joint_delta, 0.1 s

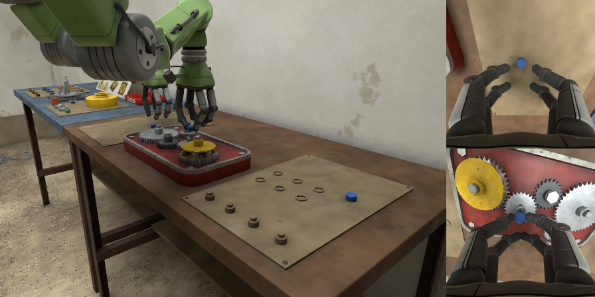R joints -35 4 26 78 128 138 60, 433 50 872, 0 0 -100, -21 98 0, 14, tips 18 -15 146, 18 15 146, -18 6 143, -18 -6 143. L joints 23 14 11 77 135 126 22, 496 378 832, 0 0 -100, 0 100 0, 36, tips 18 26 147, 18 -26 147, -18 -25 147, -18 25 147. Torso joints 774. Base. Camera -15 -624 1082, 59 74 -32, 78 -62 -1

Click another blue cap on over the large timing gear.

R500501495500505493504486t500512495i500483493m500493497r500507497 L499506489491514478514501t500500500i500500500m500500500r500500500 B500500500
